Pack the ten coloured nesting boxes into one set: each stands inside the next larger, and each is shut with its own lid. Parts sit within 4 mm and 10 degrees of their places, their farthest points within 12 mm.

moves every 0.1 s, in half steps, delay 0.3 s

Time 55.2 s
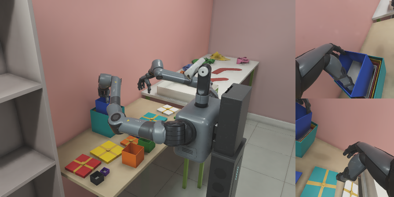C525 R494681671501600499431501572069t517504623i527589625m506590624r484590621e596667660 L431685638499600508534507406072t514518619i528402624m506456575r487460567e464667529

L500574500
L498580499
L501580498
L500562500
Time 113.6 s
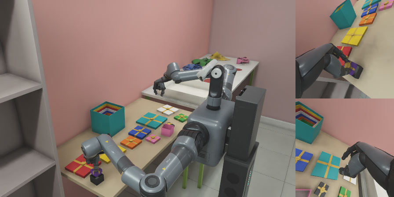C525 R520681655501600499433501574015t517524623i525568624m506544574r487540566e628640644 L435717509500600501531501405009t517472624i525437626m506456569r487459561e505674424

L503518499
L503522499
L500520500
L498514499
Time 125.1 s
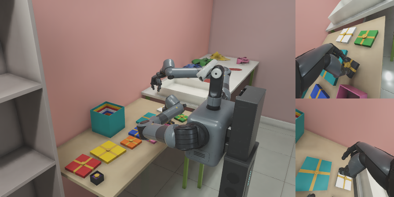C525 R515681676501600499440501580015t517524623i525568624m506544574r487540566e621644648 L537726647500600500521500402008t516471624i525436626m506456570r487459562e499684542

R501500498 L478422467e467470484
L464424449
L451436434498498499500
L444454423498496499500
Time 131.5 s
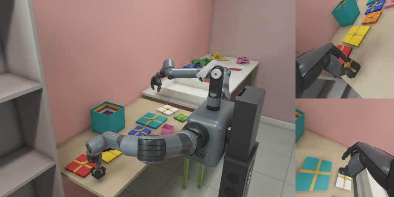C525 R515681675501600499440501580015t517524623i525568624m506544574r487540566e621644648 L438717513501600499540499408008t516471624i525436626m506456570r487459562e503635432

L570486581500498500500
L568486580502496501500
L567486582503494499500
Re500498500 L566488584e444626533
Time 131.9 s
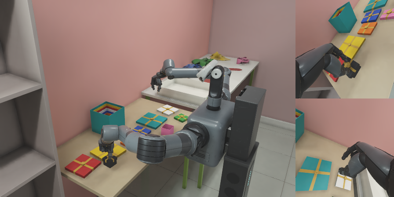C525 R515681676501600499440501580015t517524623i525568624m506544574r487540566e621644648 L452712529501600498542498409008t516471624i525436626m506456570r487459562e503636432

L554492569500498500500e454652551
L539496548e479686564
L529498532502498501500e503688582
L528496531500498500500e511654592
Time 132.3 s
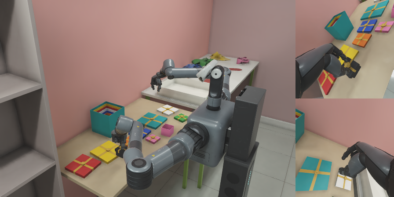C525 R515681675501600499440501580015t517524623i525568624m506544574r487540566e621644648 L466709545500600499545499411008t516471624i525436626m506456570r487459562e493663433

L534496540500498500500e511614599
L550494560500496500500e497572602
L566492576499496502500e479532598
L571490582499496502500
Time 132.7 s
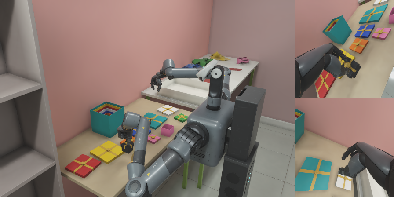C525 R515681675501600499440501580015t517524623i525568624m506544574r487540566e621644648 L472708553500600500547500412008t516471624i525436626m506456570r487459562e491699449

L570492581500496500500
L570492581500496500500
L569490583500494500500
L570490584
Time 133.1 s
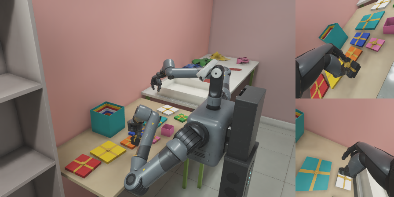C525 R515681676501600499440501580015t517524623i525568624m506544574r487540566e621644648 L486706568500600500550500413008t516471624i525436626m506456570r487459562e488709470

L571492582503496499500
L570494581503496499500
L570494581501496498500
L570496581500496500500
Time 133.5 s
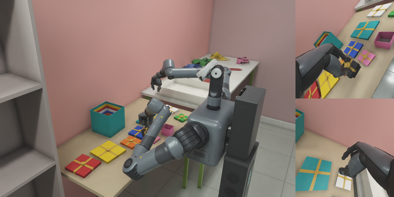C525 R515681676501600499440501580015t517524623i525568624m506544574r487540566e621644648 L501704586500600499553500415008t516471624i525436626m506456570r487459562e485707492

L570498581e519468590
L570502581502498501500e505444579
L564508578503498499500e497428569
L555514567e497428557
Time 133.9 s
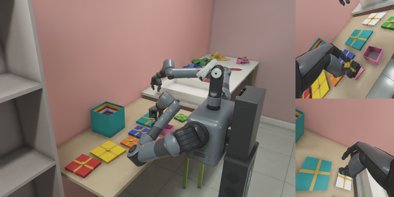C525 R515681676501600499440501580015t517524623i525568624m506544574r487540566e621644648 L516703603500600499556500417008t516471624i525436626m506456570r487459562e489703514

L543520553e500440542
L527522533501500498500e497454524
L513522517e494468510
hold
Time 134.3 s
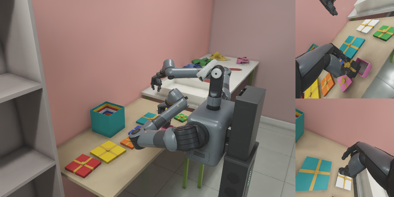C525 R515682676501600499440501580015t517524623i525568624m506544574r487540566e621644648 L530706619499600500557500418008t516471624i525436626m506456570r487459562e490690530

L500504500
hold
hold
hold
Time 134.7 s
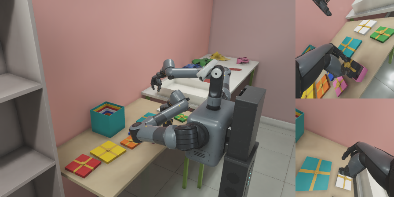C525 R515682676501600499440501580015t517524623i525568624m506544574r487540566e621644648 L532709623500600500557500418008t516471624i525436626m506456570r487459562e489683533

L501504498e497492501
L501508498e494488499
L501512498e494488499
L500518500e496490500
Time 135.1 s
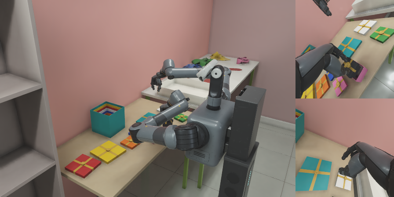C525 R515681676501600499440501580015t517524623i525568624m506544574r487540566e621644648 L532709622500600500557500418008t516471624i525436626m506456570r487459562e489683533

L500530500e496500495
L500540500e499510494
L498536499
L500524500
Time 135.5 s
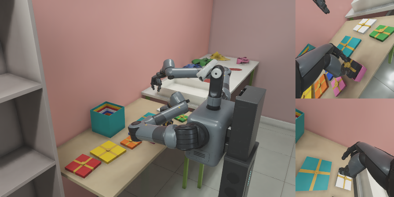C525 R515681676501600499440501580015t517524623i525568624m506544574r487540566e621644648 L533713622500600500557500418008t516471624i525436626m506456570r487459562e488681533

L501510498
hold
hold
hold
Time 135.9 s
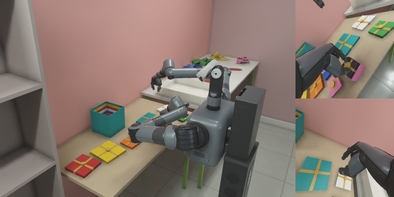C525 R515681676501600499440501580015t517524623i525568624m506544574r487540566e621644648 L533720622500600500557500418008t516471624i525436626m506456570r487459562e488683532

L499502502
L499504502501498498500
L500510500
L501514498500500500500
L501520498
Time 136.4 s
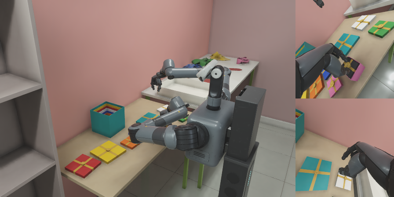C525 R515681676501600499440501580015t517524623i525568624m506544574r487540566e621644648 L533720622500600500557500418008t516471624i525436626m506456570r487459562e488683532

L500520500
L500512500
hold
hold
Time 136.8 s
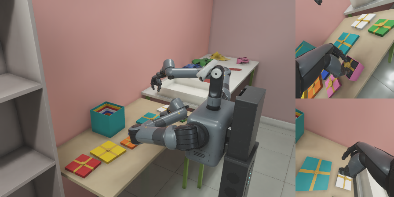C525 R515681676501600499440501580015t517524623i525568624m506544574r487540566e621644648 L533723622501600500557500418008t516471624i525436626m506456570r487459562e488685531

Lt502496499i500505498m500500499
L500500500t501499500i500502500
Lt500501500i500499500m500500501
Li500498500m500500501
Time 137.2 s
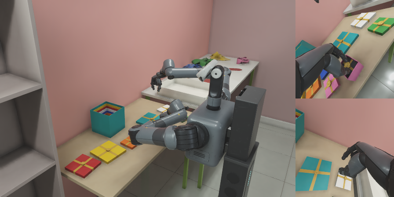C525 R515681676501600499440501580015t517524623i525568624m506544574r487540566e621644648 L533724623501600500557500418008t516471624i525436626m506456570r487459562e488685531

Lt499502500i500498500
Lt500502500i500497500
Lt500505500i500495500r500500501
Lm500500503r500500503
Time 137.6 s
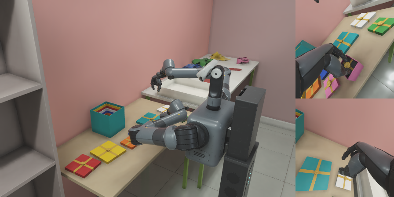C525 R515681676501600499440501580015t517524623i525568624m506544574r487540566e621644648 L533724623501600500557500418011t516473624i525434626m506456570r487459562e488685531

Lt500502499i500498499m500500504r500500504
Lt501500499i500500499
Lm500500502r500500502
hold
hold
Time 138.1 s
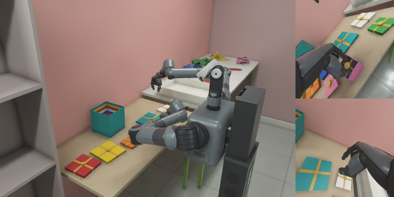C525 R515681676501600499440501580015t517524623i525568624m506544574r487540566e621644648 L533724623501600500557500418017t516477624i526430625m506456573r487459564e488685531

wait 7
L493484493
L480468483
L456468465500498500500
L435478450500494500500e459492441
L423492438500488500500e457496429
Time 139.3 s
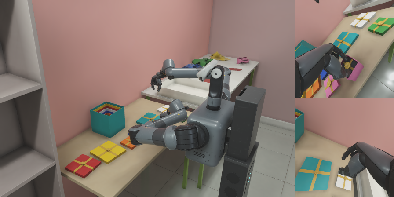C525 R515681676501600499440501580015t517524623i525568624m506544574r487540566e621644648 L532723622501600500557500418016t517476623i526430625m506456574r487459566e488685531

L422506437499484502500e464502426
L434522447499484502500i500501500
L452534460499486502500
L472538478
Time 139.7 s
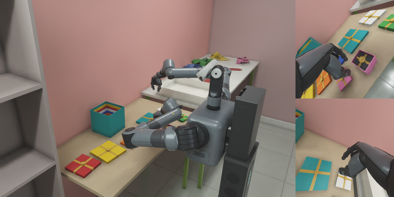C525 R515681676501600499440501580015t517524623i525568624m506544574r487540566e621644648 L520718613501600501561500421016t517476623i526430625m506456574r487459566e480684519

L486534489
L495520497498498499500
hold
L502500501500500500500
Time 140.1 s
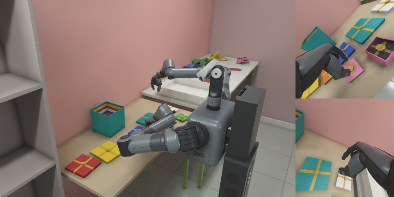C525 R515681675501600499440501580015t517524623i525568624m506544574r487540566e621644648 L508724604500600501568501427016t517476623i526431625m506456574r487459566e476686508

hold
hold
L500506500
L500512500
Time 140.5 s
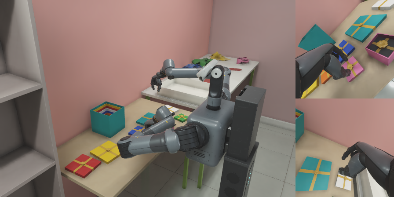C525 R515681676501600499440501580015t517524623i525568624m506544574r487540566e621644648 L508727604500600500568500427016t517476623i525431625m506456574r487459566e476687507

L501514498
L501514498
L500514500
L500514500
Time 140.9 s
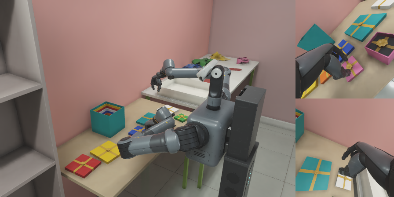C525 R515681676501600499440501580015t517524623i525568624m506544574r487540566e621644648 L508729604500600500568500427016t517476623i525431625m506456574r487459566e477688507

hold
L500504500
L500500500502500501500
hold
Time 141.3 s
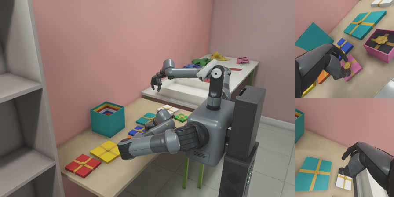C525 R515681676501600499440501580015t517524623i525568624m506544574r487540566e621644648 L508732604500600500568500427016t517476623i525431625m506456574r487459566e477689507

hold
Lt500498500i500502500
Lt500496500i500504500
Li500504500
Lt500497500i500504500
Lt500497500i500504500
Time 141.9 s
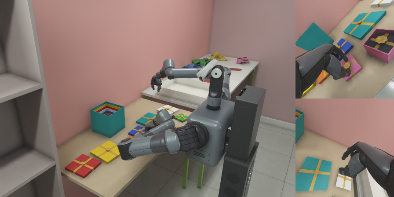C525 R515681676501600499440501580015t517524623i525568624m506544574r487540566e621644648 L508732604499600501568501427015t517476623i525432625m506456574r487459566e477690507

Lt500497500i500502500
Lt500498500i500503499
Lm500500497r500500498
Lt501496499i500505499r500500497
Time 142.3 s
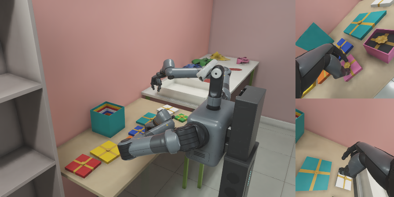C525 R515681676501600499440501580015t517524623i525568624m506544574r487540566e621644648 L508732604499600501568501427010t517473623i525436625m506456574r487459566e477690507

Lm500500497
Lm500500497r500500497
hold
hold
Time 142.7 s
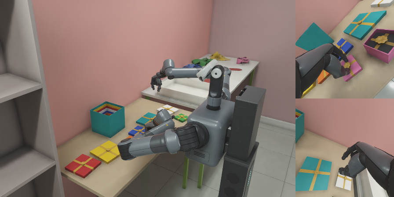C525 R515681676501600499440501580015t517524623i525568624m506544574r487540566e621644648 L508732604499600501568501427009t517472624i525437625m506456572r487459565e477690507

L500494500
L500486500
L500474500e495484504
L500470500
L500478500
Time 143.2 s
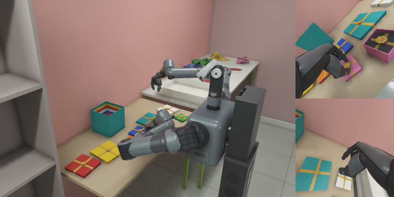C525 R515681676501600499440501580015t517524623i525568624m506544574r487540566e621644648 L508731604499600501568501427009t517472623i525437625m506456569r487459562e477689507

hold
hold
hold
L505484503
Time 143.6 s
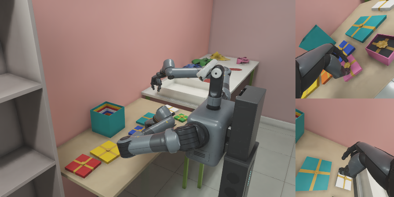C525 R515681676501600499440501580015t517524623i525568624m506544574r487540566e621644648 L508726604499600501568501427009t517472623i525437625m506456569r487459562e476687507

L509468508
L523456519500494500500
L539450532500486500500
L556452542500480500500e533482587
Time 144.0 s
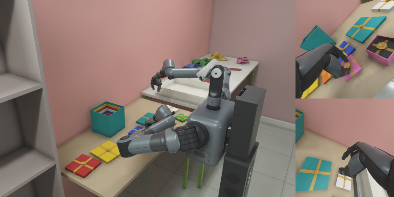C525 R515681676501600499440501580015t517524623i525568624m506544574r487540566e621644648 L509724604499600501568501427009t517472623i525437625m506456569r487459562e476687508

L564458549500476500500
L567470551499478502500e550476593
L564480549499482502500e547458584
L553498543500490500500e536452563
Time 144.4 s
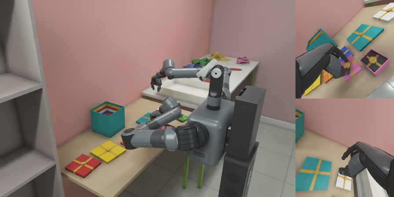C525 R515681676501600499440501580015t517524623i525568624m506544574r487540566e621644648 L518714611500600501576501435009t517472623i525437625m506456569r487459562e480684520

L541514533e525462539
L523522519e513476520
L509524508e503486507
L502516501e499492502
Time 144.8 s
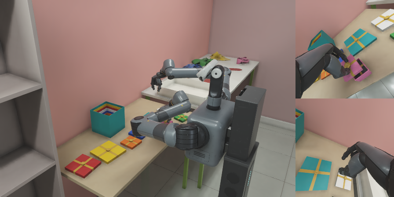C525 R515681676501600499440501580015t517524623i525568624m506544574r487540566e621644648 L531712621499600500583501444009t517472623i525437625m506456569r487459562e490676537

Le498498499
hold
hold
L501504498500498500500e498496499
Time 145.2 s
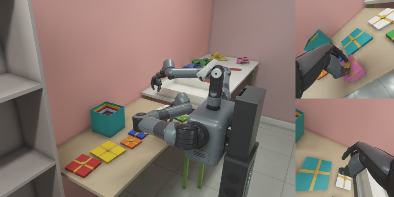C525 R515682676501600499440501580015t517524623i525568624m506544574r487540566e621644648 L533716623499600500582501443009t517472623i525437625m506456569r487459562e492672540

L501510498e499490502
L500510500e497486501
L500510500e497484501
L500514500
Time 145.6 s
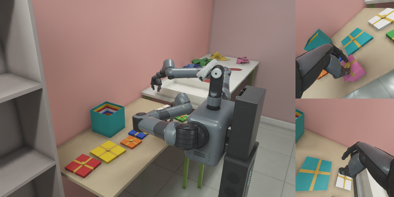C525 R515681676501600499440501580015t517524623i525568624m506544574r487540566e621644648 L533717622499600500583501444009t517472623i525437625m506456569r487459562e492672540

L500520500
L500518500
L498516499
hold
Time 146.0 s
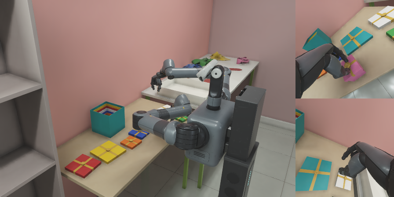C525 R515681676501600499440501580015t517524623i525568624m506544574r487540566e621644648 L533719622499600500583501444009t517472623i525437625m506456569r487459562e492670541

hold
hold
L500496500
L500488500
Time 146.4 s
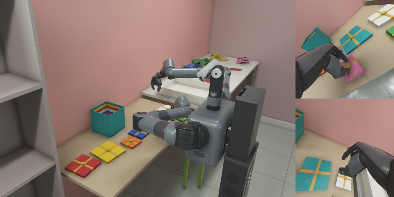C525 R515681675501600499440501580015t517524623i525568624m506544574r487540566e621644648 L533722622499600500583501444009t517472623i525437625m506456569r487459562e492671540

L500476500e498472503
L500468500e494456501
L500478500e496466500
L501490498
hold
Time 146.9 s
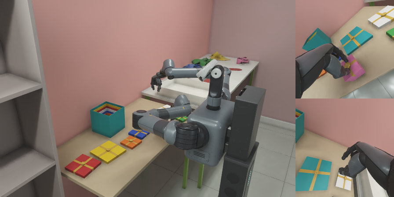C525 R515681676501600499440501580015t517524623i525568624m506544574r487540566e621644648 L533718622499600500583501444009t517472623i525437625m506456569r487459562e492669541

hold
L500500500
hold
hold
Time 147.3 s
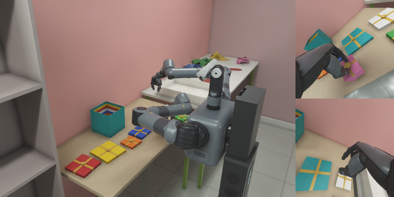C525 R515682676501600499440501580015t517524623i525568624m506544574r487540566e621644648 L533717622499600500583501444009t517472623i525437625m506456569r487459562e491664541

hold
hold
hold
hold
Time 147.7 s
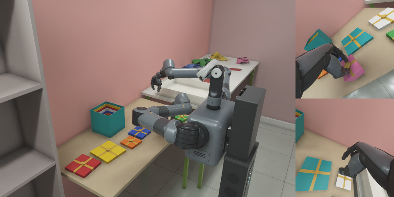C525 R515681676501600499440501580015t517524623i525568624m506544574r487540566e621644648 L533717622499600500583501444009t517472623i525437625m506456569r487459562e491664541

hold
hold
R502500501 L498496499
R515500510 L493480500
